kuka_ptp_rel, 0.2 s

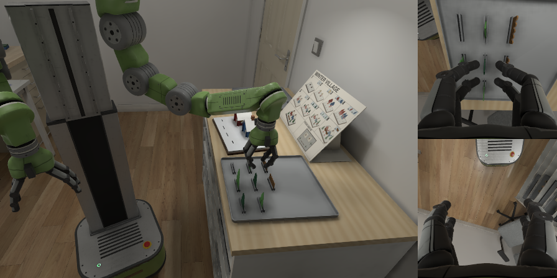R joints -14 -49 90 78 105 165 29, 367 -125 1006, 0 0 -100, 0 100 0, 126, tips 18 -74 147, 18 74 147, -18 74 147, -18 -74 147. L joints 39 17 46 46 126 140 -26, 477 526 965, -1 0 -100, 38 93 0, 27, tips 19 22 147, 18 -22 146, -18 -22 147, -18 22 147. Torso joints 774. Base. Camera 982 42 1524, -72 40 -57, 46 89 3

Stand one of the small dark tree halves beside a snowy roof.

R: PTP_REL {A1 -0.06, A2 -0.18, A3 0.04, A4 0.18, A5 -0.04, A6 0.02, A7 0.03}
L: PTP_REL {A1 -2.43, A2 1.95, A3 -3.25, A4 0.32, A5 1.88, A6 -2.54, A7 3.74}
L: GRIP(26.9)
